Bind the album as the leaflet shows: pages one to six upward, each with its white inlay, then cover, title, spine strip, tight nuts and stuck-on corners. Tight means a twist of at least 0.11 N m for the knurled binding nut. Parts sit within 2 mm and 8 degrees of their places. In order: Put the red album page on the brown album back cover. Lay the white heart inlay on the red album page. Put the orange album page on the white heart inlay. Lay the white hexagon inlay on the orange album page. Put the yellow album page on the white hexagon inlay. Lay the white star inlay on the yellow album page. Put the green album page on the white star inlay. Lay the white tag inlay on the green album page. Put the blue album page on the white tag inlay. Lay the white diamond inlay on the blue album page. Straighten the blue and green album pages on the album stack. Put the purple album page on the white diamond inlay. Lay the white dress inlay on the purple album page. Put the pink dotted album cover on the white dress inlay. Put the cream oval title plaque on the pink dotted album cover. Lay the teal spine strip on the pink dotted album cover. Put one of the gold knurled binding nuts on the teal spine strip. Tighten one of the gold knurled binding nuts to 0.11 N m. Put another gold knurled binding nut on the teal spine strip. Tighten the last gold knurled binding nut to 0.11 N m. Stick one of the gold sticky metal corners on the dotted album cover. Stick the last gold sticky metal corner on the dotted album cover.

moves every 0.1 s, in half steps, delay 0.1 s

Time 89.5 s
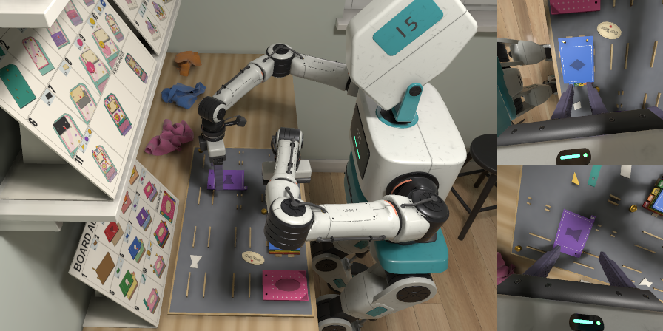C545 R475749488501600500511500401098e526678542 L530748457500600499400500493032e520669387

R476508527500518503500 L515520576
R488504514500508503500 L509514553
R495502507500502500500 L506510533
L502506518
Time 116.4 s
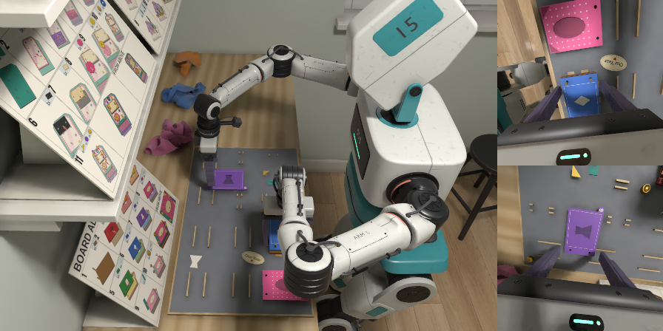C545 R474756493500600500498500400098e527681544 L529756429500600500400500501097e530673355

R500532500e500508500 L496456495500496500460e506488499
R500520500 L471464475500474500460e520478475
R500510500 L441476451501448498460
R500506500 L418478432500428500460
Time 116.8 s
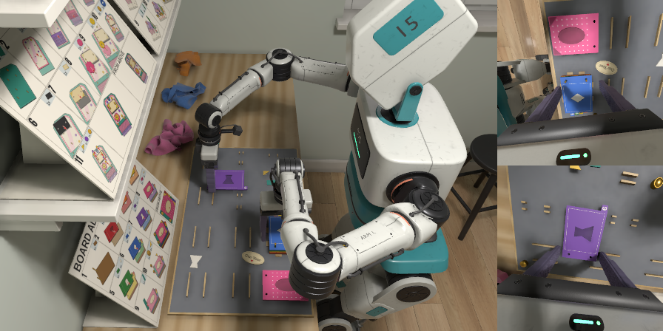C545 R474761493500600500498500400098e527683544 L522748424500600500402500481072e534669350

R500502500499500502491 L408480423500418500476
R500500500 L407488420500414500500
R499500502500500500500 L405494419497414500500e521496478
L404500418497414500500
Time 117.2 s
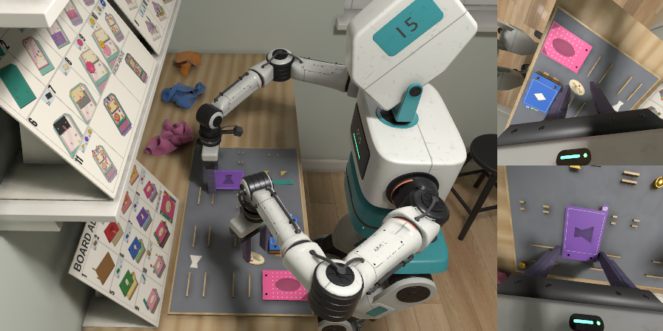C545 R474761493499600500498500400098e527683545 L502745406501600500433501426048e541669342

R500500500 L406506422499416502500
L421510432499428502500
R500500500500500500487 L438510449499444502500
R500500500 L460508470499464502500
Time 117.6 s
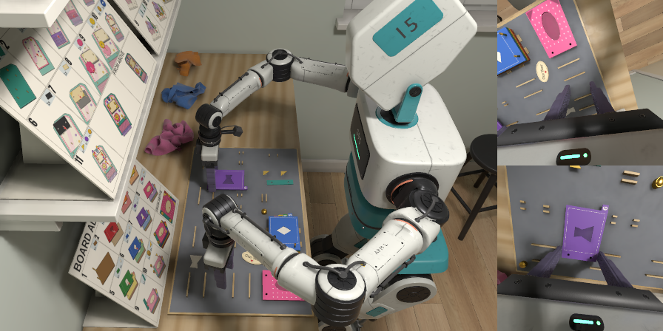C545 R474761493500600500498500400088e527683544 L485747391501600501482501402048e541672342

L478506482499482502500
L491504491499492502500
hold
hold
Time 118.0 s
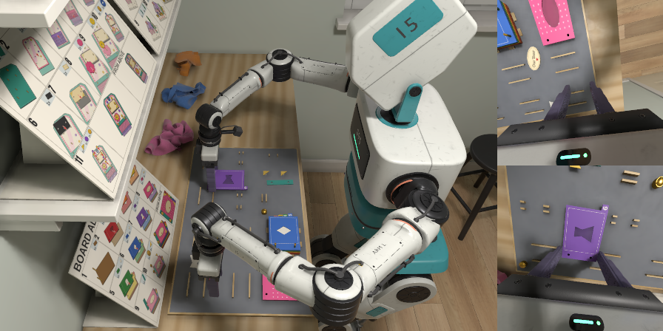C545 R474761493500600500498500400088e527683544 L482747389500600500491500400048e540672342

hold
hold
R500480500
R505462493500496500500
R523462464500478500500
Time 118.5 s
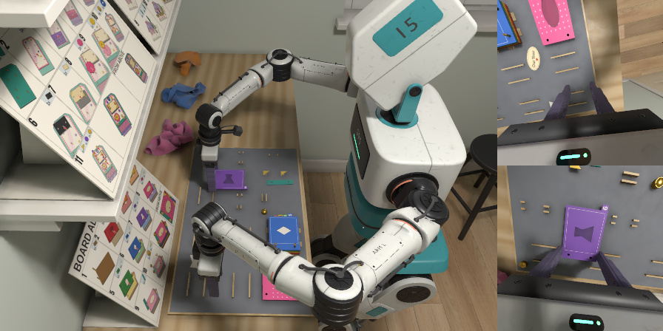C545 R474758493499600500499500400088e527681545 L482747389500600500491500400048e540672342

R544472431501456498500e493480478
R560474408501440498500e488480465
R569476395500432500500e487482456
R573480390498430499500
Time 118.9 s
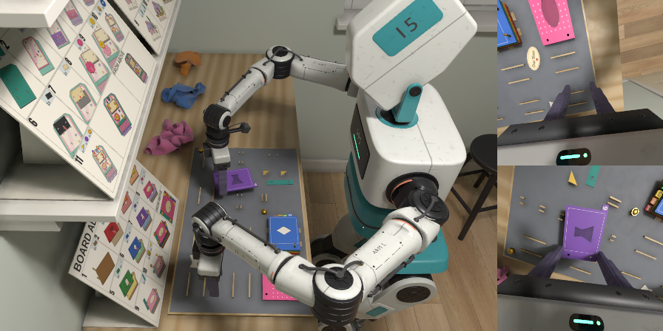C545 R484752477499600500535501406088e525677538 L482747389500600500491500400048e540672342

R573484390500430497500
R573490390500428497500
R574496388500428500500e489498419
R572500387500428500500e493500412
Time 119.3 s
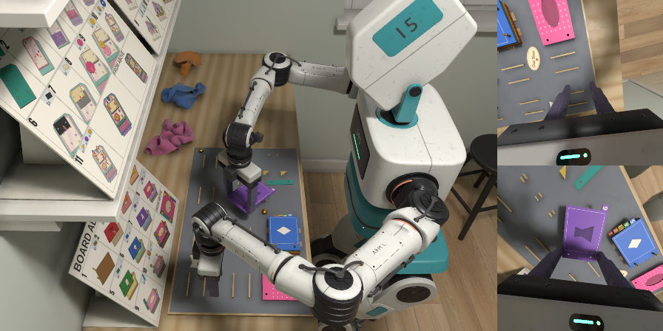C545 R501749452500600501579500438088e522676521 L482747389500600500491500400048e540672342

R570504390498430499500e499502411 L500500500
R562508404498440499500
R549508424498452499500
R534506448498466499500
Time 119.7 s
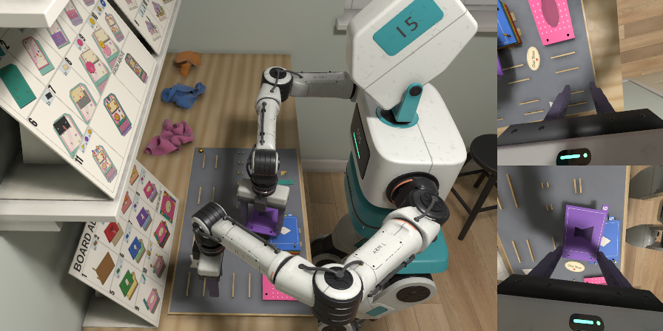C545 R515750430500600501599500483088e523677502 L482747389500600500491500400048e540672342

R521504466499478502500
R513502482499488502500
R505502493
hold
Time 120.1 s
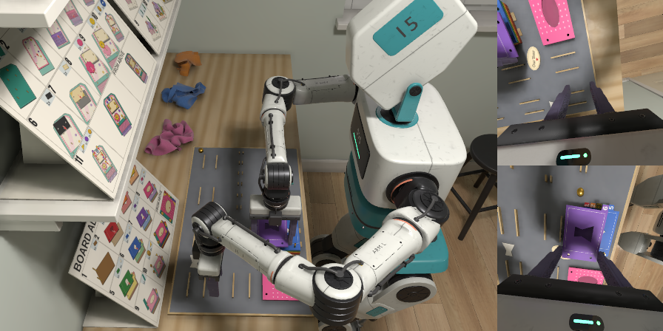C545 R520750423500600500600500498088e524678498 L482747389500600500491500400048e540672342

hold
R500500500
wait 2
R517500504 L487502522
R536502508 L469506547
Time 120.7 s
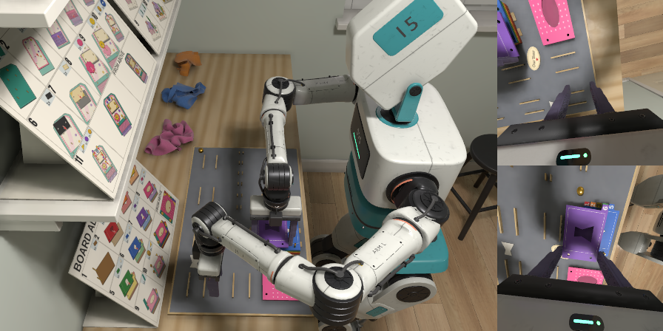C545 R520751423500600500600500498088e523678499 L482747389500600500491500400048e539672343

R539502510 L454510573e446500570
R533502509 L445514589e442502586
R524504504 L449518584e450506585
R513506502 L457518568
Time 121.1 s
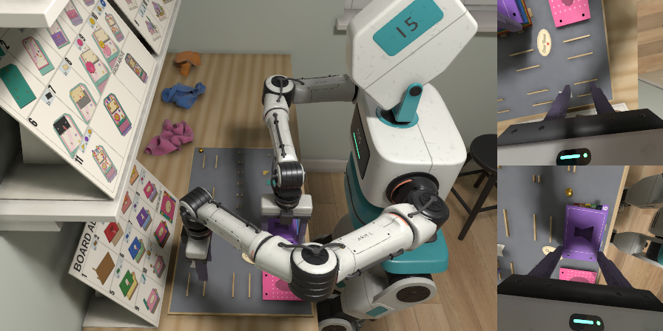C545 R528751425499600500600501498088e523678500 L471750406501600500491500400048e527673360

R506510499 L471512545
R500512500 L480508528
R500510500 L488504514
L495502507
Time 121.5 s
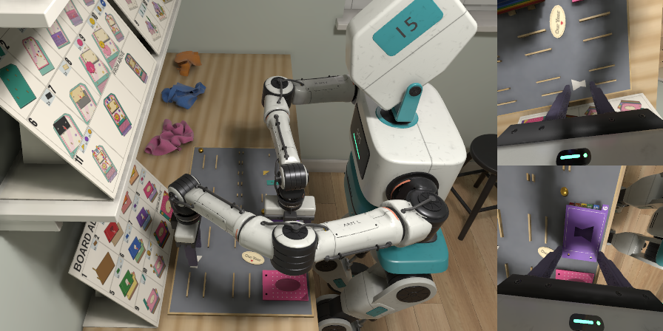C545 R529753425500600500600500498088e523680500 L465753415501600500491500400048e523675369

hold
L499500502
hold
L500500500
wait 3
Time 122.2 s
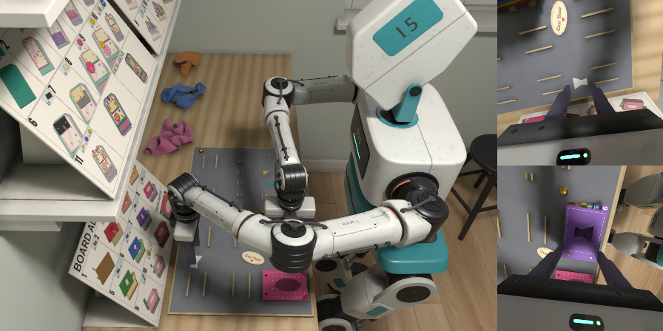C545 R529754425500600500600500498088e523680500 L465753415500600500491500400048e523675369

L508500499
L514504498
R500504500 L511522498
R500508500 L506542499
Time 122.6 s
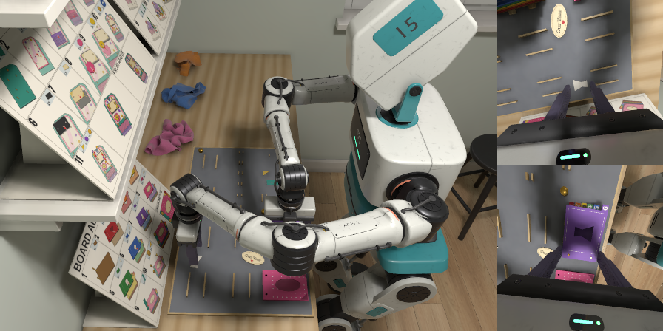C545 R529754425500600500600500498088e523680500 L467755415500600500491500400048e524675367

L504544498
L501532498
R500500500 L500520500
L499510502
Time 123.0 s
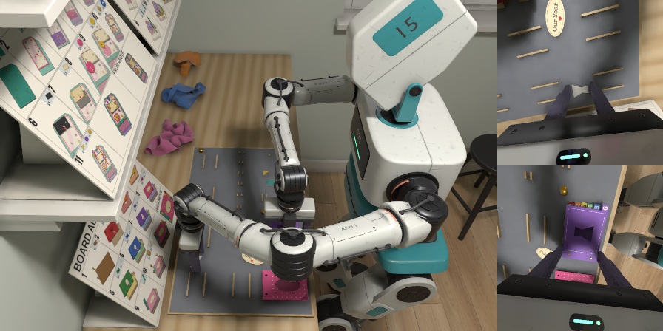C545 R529755425500600500600500498088e523680500 L467762415500600500491500400048e524679367

L500506500
L500502500500502500492
hold
L500500500500500500500
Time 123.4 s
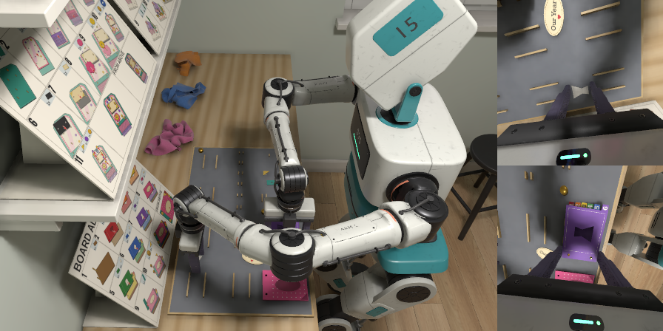C545 R529755425500600500600500498088e523680500 L467763415500600500490500401048e524680367

hold
L500500500500500500494
hold
hold
L500500500500500500490
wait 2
R500504500
R500508500
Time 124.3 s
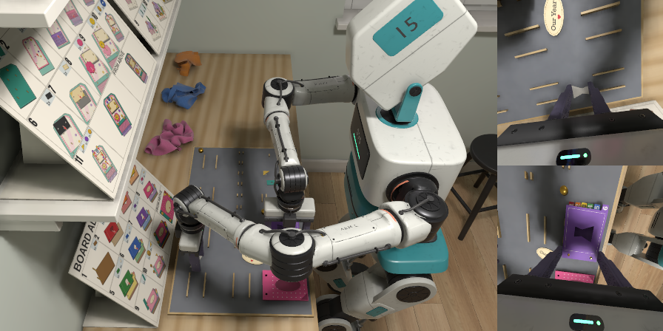C545 R529755425500600500600500498088e523680500 L467763415500600500490500400039e524680367

R500508500e500498500
R500506500e500498500
R500504500e500500500
R500504500500500500510
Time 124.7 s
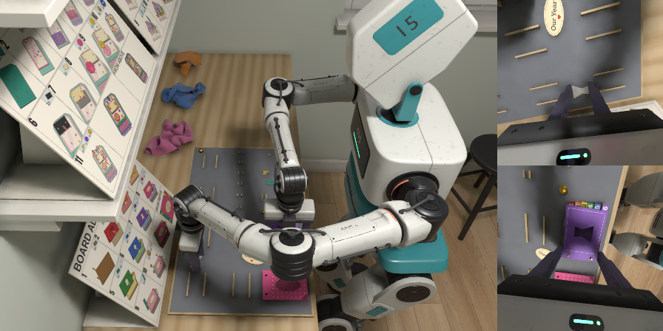C545 R529756425500600500600500498088e523680500 L467763415500600500490500400039e523679367

hold
R500500500
hold
hold
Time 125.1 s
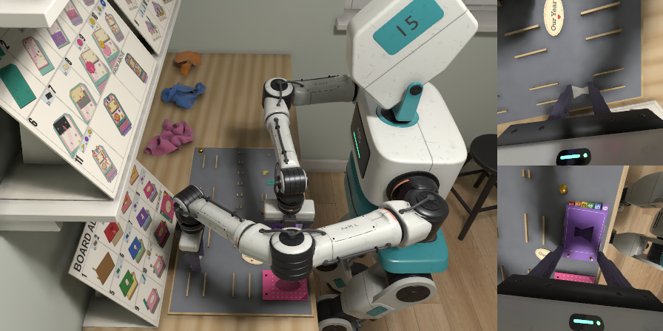C545 R529757425500600500600500498091e523680500 L467763415500600500490500400039e523679367

hold
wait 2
R500478500
R501456506500500500460 L500496500
R502460538500500500460 L500474500
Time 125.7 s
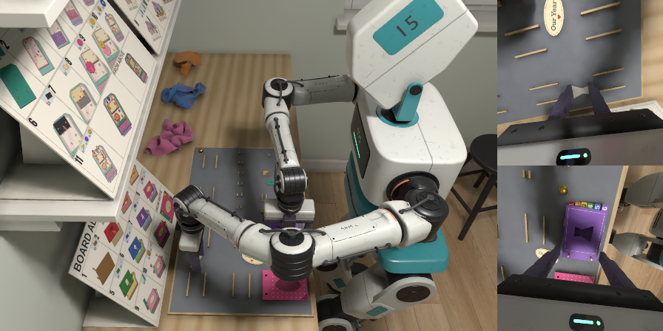C545 R529755425500600500600500498098e523680500 L467763415500600500490500400039e523679367

R504472574500500500460 L508454503500504500500
R506480602e496480600 L538458515500526500500
R506482617e504482613 L572470526500550500500e516472470
R507486622501500498460e514490620 L599478533498568499500e517474468
